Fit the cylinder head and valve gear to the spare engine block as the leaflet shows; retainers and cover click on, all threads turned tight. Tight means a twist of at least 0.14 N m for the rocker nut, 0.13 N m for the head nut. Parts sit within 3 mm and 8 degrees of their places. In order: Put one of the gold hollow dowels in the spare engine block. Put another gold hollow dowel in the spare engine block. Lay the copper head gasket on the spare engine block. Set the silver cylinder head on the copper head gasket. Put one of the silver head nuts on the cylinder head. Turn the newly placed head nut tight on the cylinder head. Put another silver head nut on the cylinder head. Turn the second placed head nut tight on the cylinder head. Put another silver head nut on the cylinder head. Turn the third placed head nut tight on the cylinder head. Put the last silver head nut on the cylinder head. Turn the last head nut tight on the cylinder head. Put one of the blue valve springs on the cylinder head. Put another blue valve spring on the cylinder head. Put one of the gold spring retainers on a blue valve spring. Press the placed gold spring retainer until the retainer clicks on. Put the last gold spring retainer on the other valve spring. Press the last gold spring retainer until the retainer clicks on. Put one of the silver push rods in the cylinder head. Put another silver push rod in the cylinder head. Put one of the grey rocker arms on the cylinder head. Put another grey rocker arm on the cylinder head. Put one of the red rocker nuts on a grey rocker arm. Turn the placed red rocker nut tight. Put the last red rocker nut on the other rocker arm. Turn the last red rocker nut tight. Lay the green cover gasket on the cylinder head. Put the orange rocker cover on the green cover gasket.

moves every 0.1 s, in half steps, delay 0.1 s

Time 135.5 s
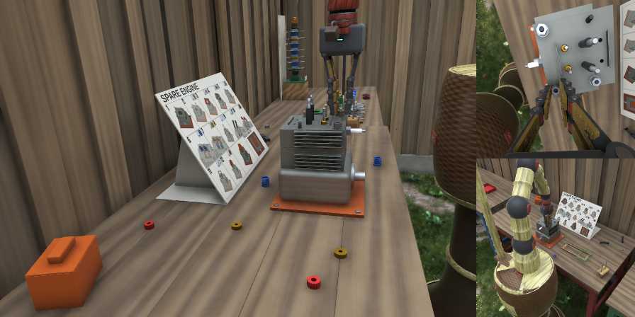C519 R557542460500600500417500555015e624393472

R502498501500604500510
R502498501500566500505
hold
hold
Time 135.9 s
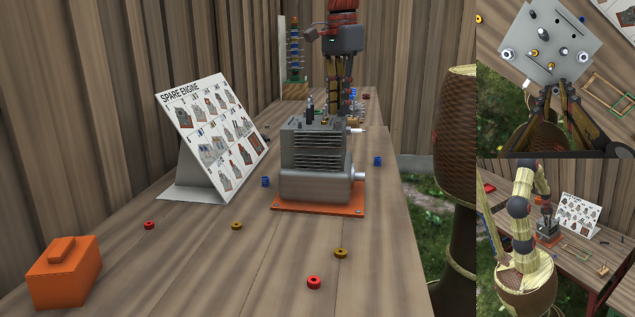C519 R557542460500600500463500593015e624393472

R504498501500500500500
R504496501
R504496501500492500500
R502496501500454500500
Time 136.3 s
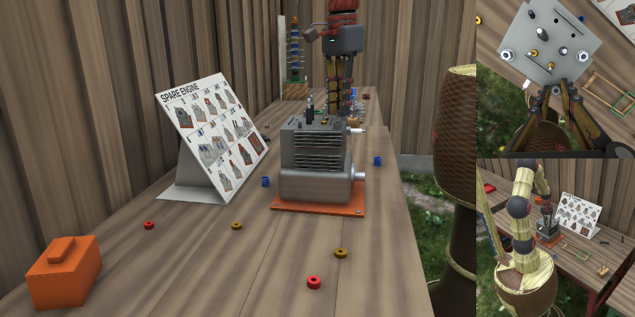C519 R558543460500600500463500593020e624393472

R502496501500414500500
R502496501499394502500
R504496501499390502500
R503496503500390500500
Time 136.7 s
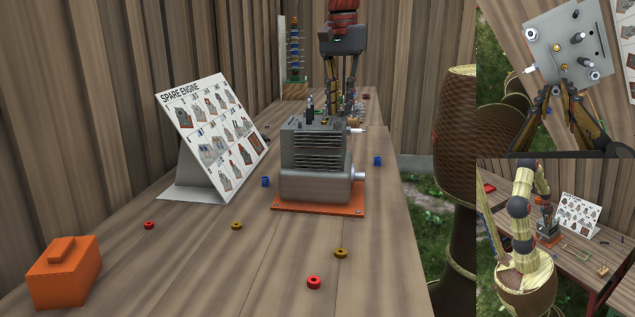C519 R558542460500600500410499544020e625393471

R503496503500390500500
R502496501498390499500
R502496501498390499500
R502496501500390500500
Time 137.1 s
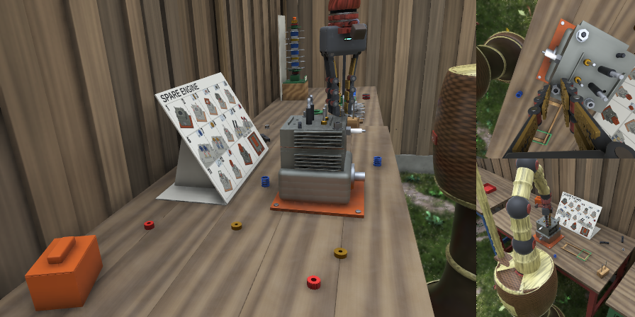C519 R558542460500600500404500474020e625393472

R504496501500390500500
R504496501500390500500
R503496503500390500500
R503498503500390500500
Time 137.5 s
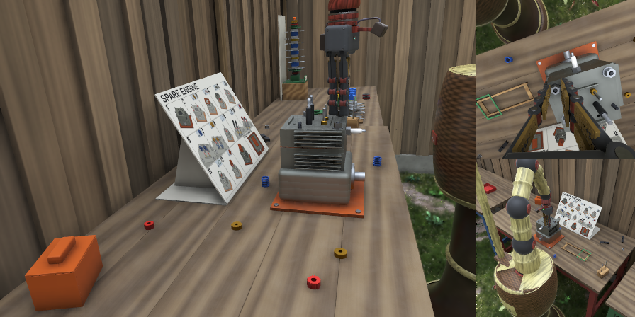C519 R558542460500600500463500407020e625393472

R501498503500390500500
R502496501500390500500
R502496501500390500500
R502496501500390500500
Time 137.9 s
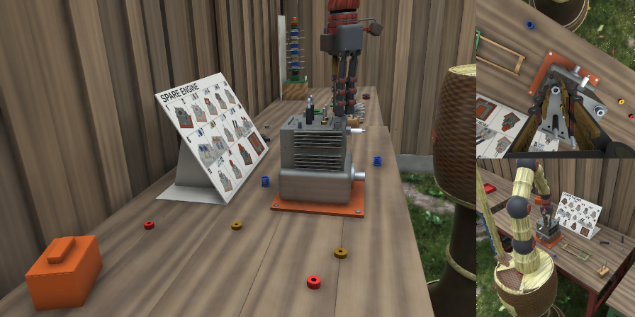C519 R558542460500600500533500406020e625393472

R502496501498390499500
R502496501498390499500
R503496503500390500500
R504496501500390500500
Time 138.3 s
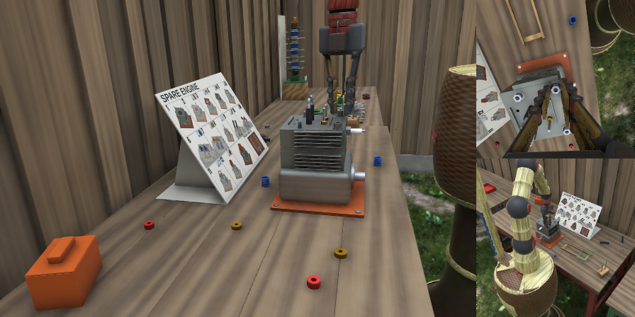C519 R557542460500600500592500460020e624393472

R502496501500390500500
R502496501499390502500
R502496501499390502500
R502496501500390500500
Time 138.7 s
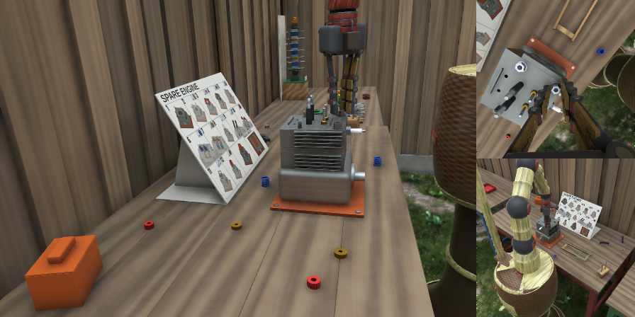C519 R557542460500600500587500550020e625393472

R502496501500390500500
R502496501498390499500
R504496501498396499488
R504496501500434500500
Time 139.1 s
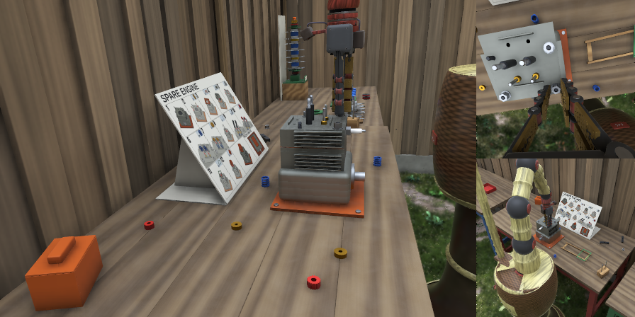C519 R557542460500600500533500594020e625393472

hold
hold
hold
hold
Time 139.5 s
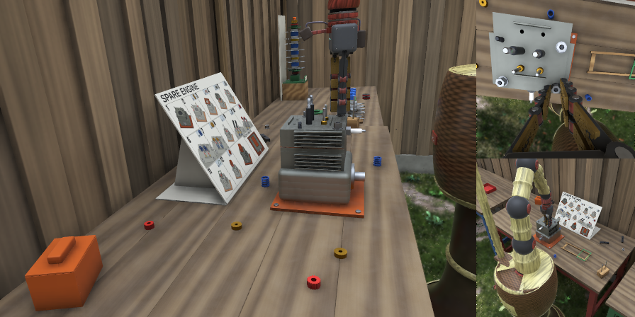C519 R557542460500600500514500599016e625393472

hold
hold
hold
hold
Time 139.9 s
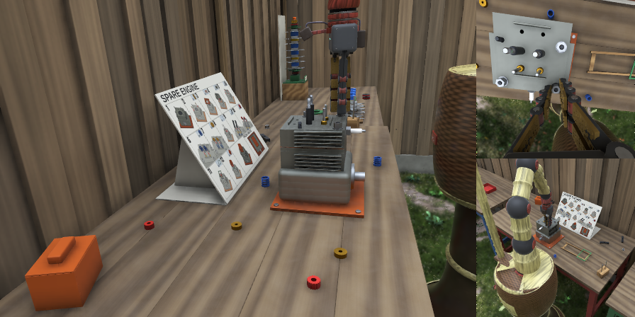C519 R557542460500600500515500599015e625393472

R501498503500546500500
R501498503500590500500
R501498503500608500500
R503498503502610501500
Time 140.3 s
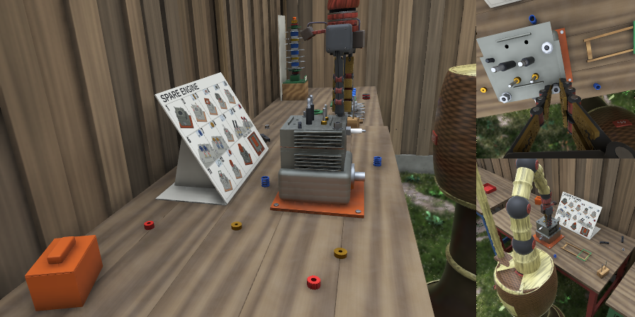C519 R557542460500600500554500584015e625393472

R503498503502610501500
R503498503500610500500
R504498501500610500500
R504498501502610501500
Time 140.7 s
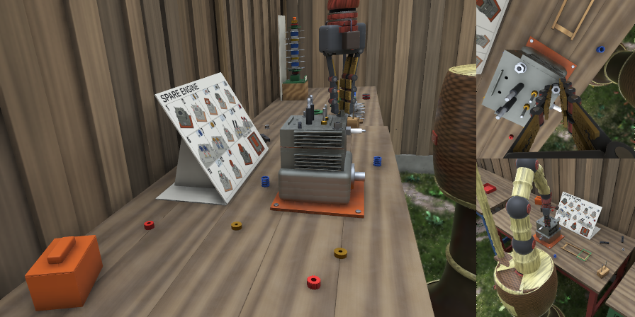C519 R557542460500600500599500517015e625393472

R504498501502610501500
R504498501500610500500
R504498501500610500500
R504498501500610500500
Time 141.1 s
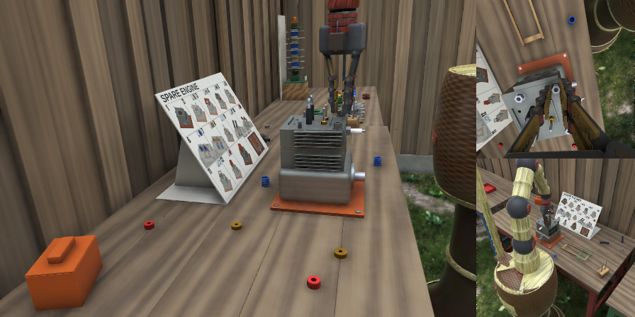C519 R557542460500600500573500432015e625393472

R504498501500610500500
R504498501500610500500
R504498499500610500500
R504498499500612500500
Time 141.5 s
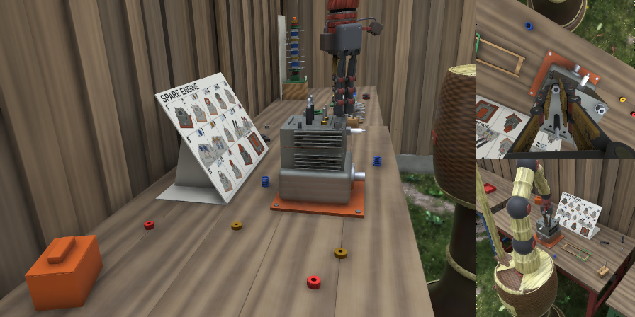C519 R557542461500600500500500400015e625393472

R504498499500612500500
R503498499500610500500
R503498499502610501500
R503498499502610501500
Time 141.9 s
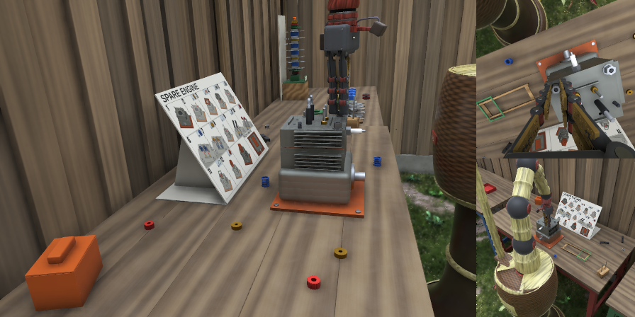C519 R558542461500600500434500425015e625393472

R503498499500610500500
R503498499499610502500
R503498499499610502500
R502498501499610502500
